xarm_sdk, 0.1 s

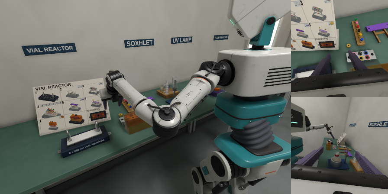R 449 -102 1084, -8 99 -7, 100 8 2, 128. L 287 682 971, 60 16 -79, 26 -97 0, 71. Base. Camera -448 614 1331, 90 -17 -41, -20 -98 -5
right.set_servo_cartesian([449.1, -102.0, 1084.4, 160.4, -85.8, 114.1])
right.set_gripper_position(850)
left.set_servo_cartesian([287.0, 681.5, 971.4, -179.8, -38.2, 15.0])
left.set_gripper_position(475)
base.move(0.0, 0.0, 0.0)

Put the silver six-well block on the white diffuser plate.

right.set_servo_cartesian([449.1, -101.9, 1084.7, 159.9, -85.8, 114.6])
left.set_servo_cartesian([296.2, 665.2, 970.7, -180.1, -37.7, 6.2])
